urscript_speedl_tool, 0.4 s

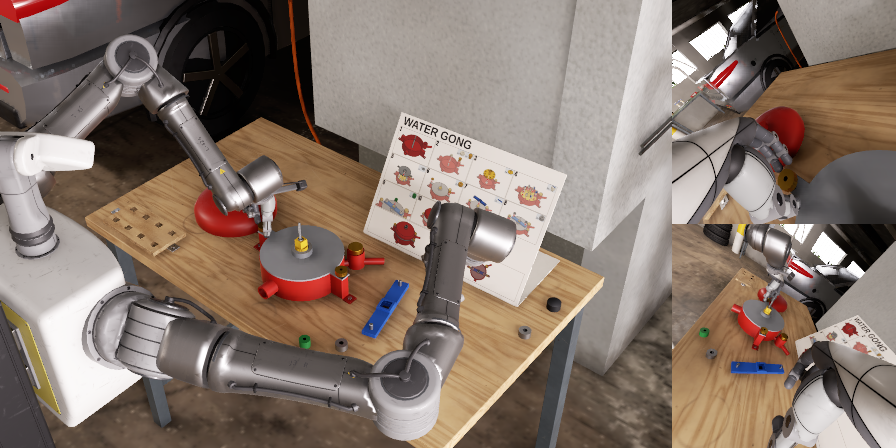R 164 1099 1180, -1 100 0, -43 0 90, 24, tips 15 23 122, 17 78 124, 7 47 80, -11 44 72. L -206 1192 1514, 0 100 0, 31 0 -95, 38, tips 14 -23 134, 26 -78 135, 7 -77 135, -11 -43 71. Base. Camera 1273, -2 62 78, 100 3 0

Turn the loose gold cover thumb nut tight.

speedl(in_tool([0.001, 0.000, -0.001, 0.00, 0.00, 0.00]), a=5) # right
rq_move(196) # right
set_thumb([0.000, 0.000, 0.000]) # right
set_index([0.000, 0.000, 0.000]) # right
set_middle([0.000, 0.000, 0.000]) # right
set_ring([0.000, 0.000, 0.000]) # right
speedl(in_tool([-0.001, 0.000, -0.001, 0.00, 0.00, 0.00]), a=5) # left
rq_move(184) # left
set_thumb([0.002, -0.012, 0.000]) # left
set_index([-0.002, 0.011, 0.000]) # left
set_middle([0.000, 0.013, 0.000]) # left
set_ring([0.000, 0.000, 0.000]) # left
set_base([0.000, 0.000, 0.000])
